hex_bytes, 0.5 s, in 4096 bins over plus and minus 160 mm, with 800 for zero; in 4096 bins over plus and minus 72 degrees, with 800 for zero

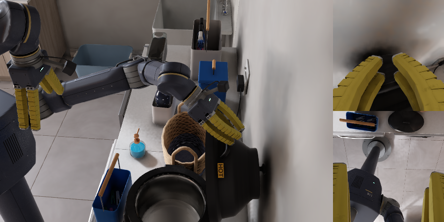R -319 593 683, 0 100 0, -18 0 -98, 110. L 183 727 715, 74 56 -38, -34 -17 -92, 15. Camera 1282, -1 66 75, 100 2 0

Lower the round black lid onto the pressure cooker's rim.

8008018008008008000026B88636DC8267EF7FEE2E
